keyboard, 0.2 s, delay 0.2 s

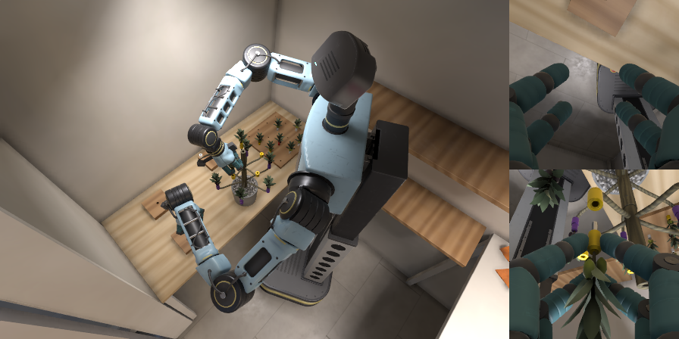R -61 838 577, 40 90 14, -32 0 95, 6, tips 19 -11 131, 19 11 130, -19 5 129, -19 -7 129. L -217 957 394, 0 100 0, 31 0 95, 39, tips 19 28 131, 19 -28 131, -19 -28 131, -19 28 131. Base. Camera 1201, 1 83 56, 100 -1 0

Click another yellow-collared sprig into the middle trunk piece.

R> r1 s1 x6
